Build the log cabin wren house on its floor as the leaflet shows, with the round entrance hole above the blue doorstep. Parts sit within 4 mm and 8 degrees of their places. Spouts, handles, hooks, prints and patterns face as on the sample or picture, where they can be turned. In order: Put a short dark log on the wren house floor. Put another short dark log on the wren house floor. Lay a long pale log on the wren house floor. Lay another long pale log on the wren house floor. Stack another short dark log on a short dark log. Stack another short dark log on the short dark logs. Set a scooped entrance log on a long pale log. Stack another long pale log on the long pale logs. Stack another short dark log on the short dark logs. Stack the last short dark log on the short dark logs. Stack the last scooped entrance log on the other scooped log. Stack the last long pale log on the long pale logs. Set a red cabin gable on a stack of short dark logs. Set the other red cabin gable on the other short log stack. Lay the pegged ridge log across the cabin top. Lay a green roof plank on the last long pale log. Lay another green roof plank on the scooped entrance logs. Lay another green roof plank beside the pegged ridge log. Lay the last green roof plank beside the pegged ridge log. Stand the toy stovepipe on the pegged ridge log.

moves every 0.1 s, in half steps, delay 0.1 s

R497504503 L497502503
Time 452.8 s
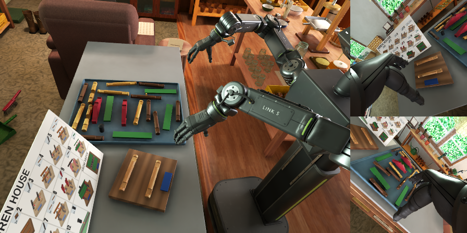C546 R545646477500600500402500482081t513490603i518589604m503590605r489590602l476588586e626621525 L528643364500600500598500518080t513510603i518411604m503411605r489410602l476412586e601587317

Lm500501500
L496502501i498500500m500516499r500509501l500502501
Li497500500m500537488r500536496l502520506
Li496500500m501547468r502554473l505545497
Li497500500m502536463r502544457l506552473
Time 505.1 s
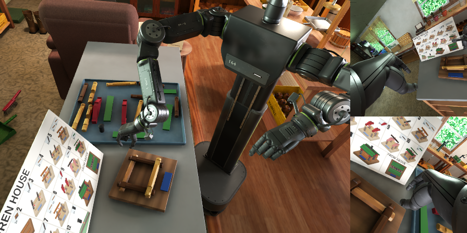C546 R470690386492598485401494514015t512520605i513558605m505537563r492534556l482532550e491608454 L568622337472596500584525549018t513482604i513439605m505463562r492466556l482467550e678591357

R393496597500492506500
R392498598500492506500e470516602
R392502598e477522598
R390504600501494504500e484520591
R390508600500494506500e489514576
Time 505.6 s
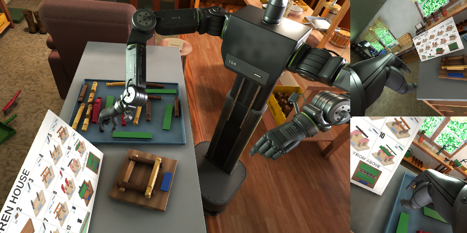C546 R448689404490598484401492509015t512520605i513558605m505537563r492534555l482532550e483608474 L568622337471596500584525549018t513482604i513439605m505463562r492466556l482467550e678591358

R392510598500492506500
R393514597e498526559
R395516595499494504500
R399522594499494504500
R406526590499494504500
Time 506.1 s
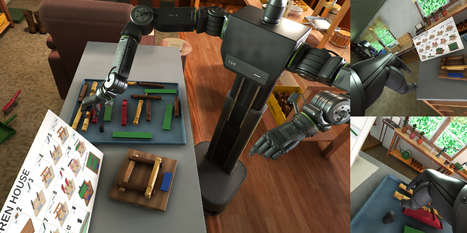C546 R426691422489598484401490505015t512520605i513558605m505537563r492534555l482532550e482611489 L568623337471596500584525549018t513482604i513439605m505463562r492466556l482467550e679591358

R421530577
R438530563500496503500
R459528544
R475524528
R490516516
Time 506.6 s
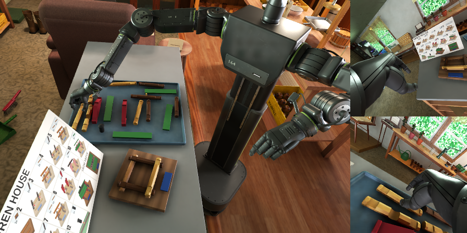C546 R411696436488598483401488502015t512520605i513558605m505537563r492534555l482532550e482615493 L568622337471596500584525549018t513482604i513439605m505463562r492466556l482467550e679591358

hold
hold
R507500504
R507500504501500501500
hold
R509500503
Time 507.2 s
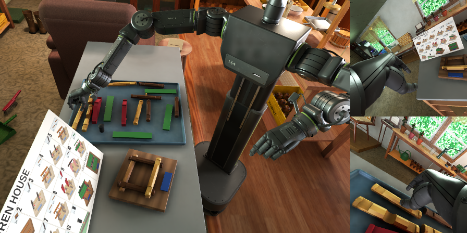C546 R408698438487598483401487501015t512520605i513558605m505537563r492534555l482532550e482617492 L568622337471596500584525549018t513482604i513439605m505463562r492466556l482467550e679591358

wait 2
R509510503
R510520501
R511534500e505526460
R511544500499500499500
R510544501
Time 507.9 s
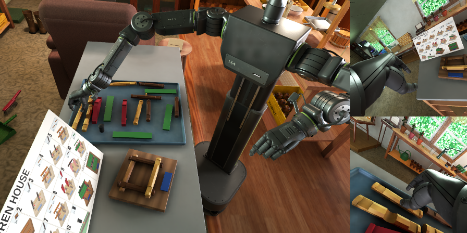C546 R408701438487598483401487501015t512520605i513558605m505537563r492534555l482532550e483619491 L568622337471596500584525549018t513482604i513439605m505463562r492466556l482467550e679591358

R511538503
R511530503
R510520504
R511512503
R514506503500502497500
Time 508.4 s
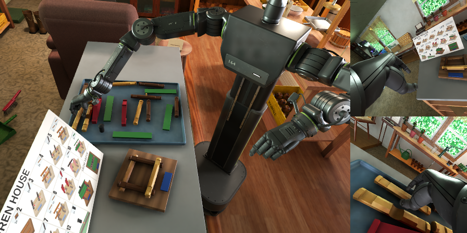C546 R408708437488598483401488501015t512520605i513558605m505537563r492534555l482532550e484623487 L568622337472596500584525549018t513482604i513439605m505463562r492466556l482467550e679591358

R516504504501502493500
R516506504501500487500
R513506504501500482500
R511506503500500480500
R510504501
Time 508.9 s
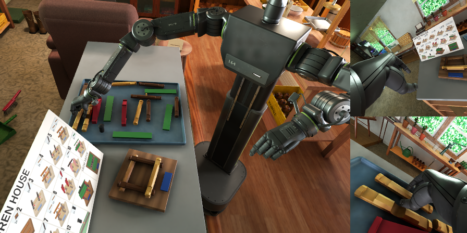C546 R409710438495598483400495502015t512520605i513558605m505537563r492534555l482532550e484624485 L568622337471596500584525549018t513482604i513439605m505463562r492466556l482467550e679591358

hold
hold
R514498503
R516498504500500500500
Rt500504500i499499501
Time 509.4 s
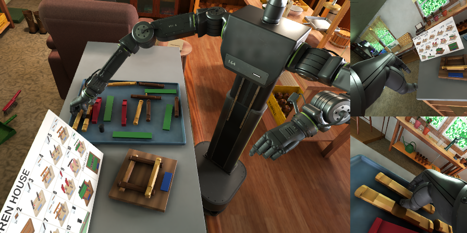C546 R409711437499598483400500502015t512520605i513558605m505537563r492534555l482532550e484624484 L568622337472596500584525549018t513482604i513439605m505463562r492466556l482467550e679591358

Rt500506500i499497501
Rt500506500i500496500
R513496504500500500500t500505500i501493500
Rt500505500i501493500
Rt500503499i500495499
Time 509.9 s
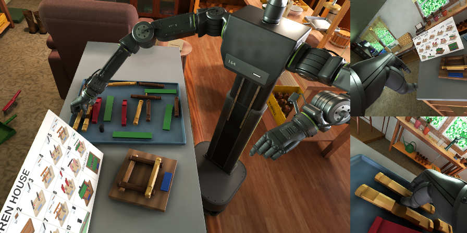C546 R409711437500598483400500502008t513525605i513555606m505536563r492534555l482532550e484624484 L568622337471596500584525549018t513482604i513439605m505463562r492466556l482467550e679591358

Rt501508497i501492497m500500498r500500498l500501498
Rt501509497m500500497l501500498
R513494501t501511497i502491497r500500497l501500498
R514484503m500500497l500500498
R516472501
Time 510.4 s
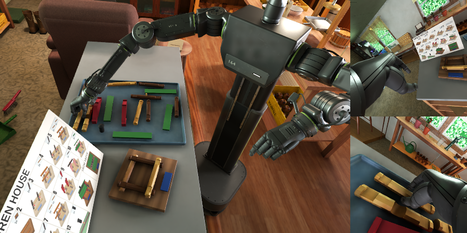C546 R409711437500598482400500502007t513526604i513554605m505537560r492534553l483533548e484624484 L568622337472596500584525549018t513482604i513439605m505463562r492466556l482467550e679591358

R520452500m500500497r500500498l500500498
R528434494500502500500
R548420483500504500500
R568410471500506500500m500500498r500501498l500501499
R589412456500506500500
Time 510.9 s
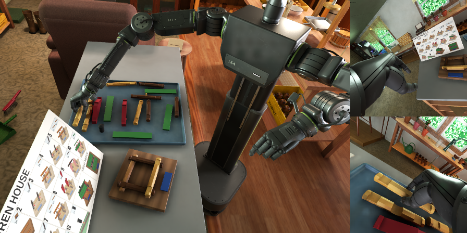C546 R412701436499598482400500503007t513526605i513554606m506537557r492534551l482533546e482618490 L568622337471596500584525549018t513482604i513439605m505463562r492466556l482467550e679591358

R606418444500506500500
R616428431500506500500
R620440424500508500500m500501499r500501499l500501499e497474475
R622452416500508500500e497482452
R622464410501508499500e498488434
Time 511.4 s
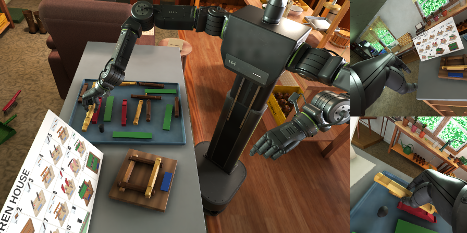C546 R431686424498598482400499508007t513526605i513554606m506537555r492535549l482534544e482609495 L569622337471596500584525549018t513482604i513439605m505463562r492466556l482467550e679591358

R620474404501508499500e501494417
R615482397501508499500e505498401
R610490392500508500500e512504388
R607498389500508500500e519512381
R601506383500508500500e530510364
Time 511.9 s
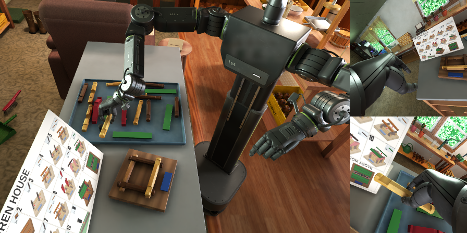C546 R454682403497598483401499514007t513526605i513554606m506538554r492535548l482535544e482607477 L568622337472596499584525549018t513482604i513439605m505463562r492466556l482467550e678591358

R597516379500508500500e543508357
R588526376500508500500e554522357
R581536375500508500500e568526360
R571548382500508500500e580536365
R560554394e585548374
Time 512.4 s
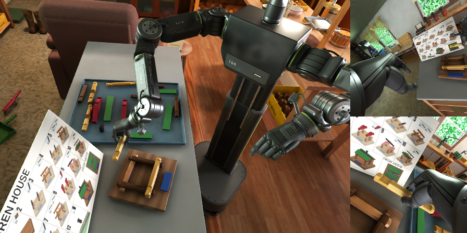C546 R469686382496599483402499519007t513526605i513554606m506538554r492535548l482535544e489609456 L568623337472596499584525549018t513482604i513439605m505463562r492466556l482467550e678591358

R547558412497506500500t502510498i500491498
R535558433
R522552457
R515542476500502500500
hold
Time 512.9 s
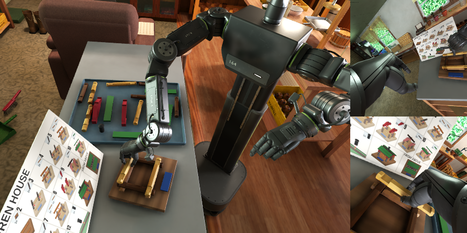C546 R477696366496598483402500522007t514527605i512555606m506538554r492535548l482535544e503618438 L569622337471596500584525549018t513482604i513439605m505463562r492466556l482467550e678591357

R506514497
hold
R504502501499500501500
hold
hold
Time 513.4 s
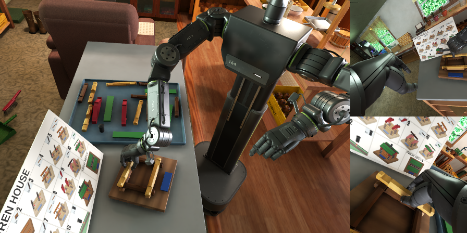C546 R477699365496598483403500522007t514527605i512555606m506538554r492535548l482535544e506621436 L568622337472596500584525549018t513482604i513439605m505463562r492466556l482467550e678591357

hold
R503504503501496501500t500509497i502489497
R501508504501492501500
R501512504503490503500
R501512504503490503500
R503514503
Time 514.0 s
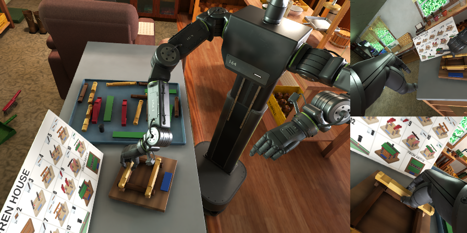C546 R477700365496599483402499520007t514526605i513554606m506538554r492535548l482535544e506621436 L568622337471596500584525549018t513482604i513439605m505463562r492466556l482467550e678591357

R504514504
R506514503
R506512503
R506510503
R503510503
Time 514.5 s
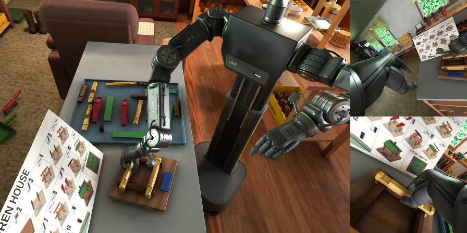C546 R477703366495599484401498517007t514526605i513554606m506538554r492535548l482535544e507623436 L568622337472596500584525549018t513482604i513439605m505463562r492466556l482467550e678591357

hold
Rt500507498i501492498
Rt500502499i500497499
Rt500499500i500501500
R506500503t500499500
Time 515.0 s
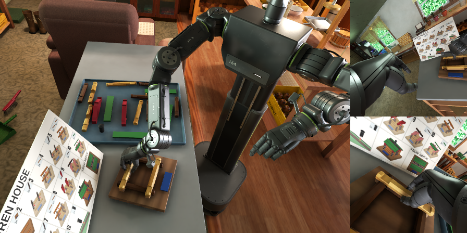C546 R477704366495599484401498517008t514525605i513555606m506538554r492535548l482535544e508624436 L568622337471596500584525549018t513482604i513439605m505463562r492466556l482467550e678591357

Rt500498500i500502500
Rt500498500i500502500
Rt500495500i500505500m500500501r500500501l500500501
Rt500495500m500499504r500500503l500499503
Rt499496500m500500505
Ri500500499m500500505r500500503l500500503
